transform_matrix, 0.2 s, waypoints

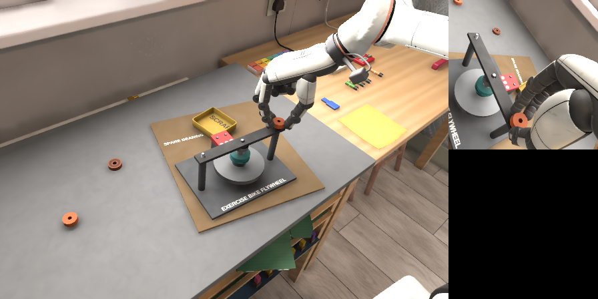R 569 41 145, -1 1 -100, 76 65 0, 19, tips 20 44 177, 34 82 178, 9 85 178, -15 61 80, -31 60 73. Base. Camera 125 488 641, 59 -40 -70, -50 -86 7
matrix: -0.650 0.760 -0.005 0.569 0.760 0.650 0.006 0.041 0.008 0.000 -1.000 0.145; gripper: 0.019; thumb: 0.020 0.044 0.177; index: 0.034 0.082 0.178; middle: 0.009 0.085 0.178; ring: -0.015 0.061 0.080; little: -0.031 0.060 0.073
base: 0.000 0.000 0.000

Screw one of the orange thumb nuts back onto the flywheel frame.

matrix: -0.248 0.969 0.005 0.570 0.969 0.248 0.003 0.041 0.002 0.006 -1.000 0.143; gripper: 0.005; thumb: 0.023 0.061 0.172; index: 0.032 0.073 0.175; middle: 0.008 0.079 0.175; ring: -0.015 0.062 0.079
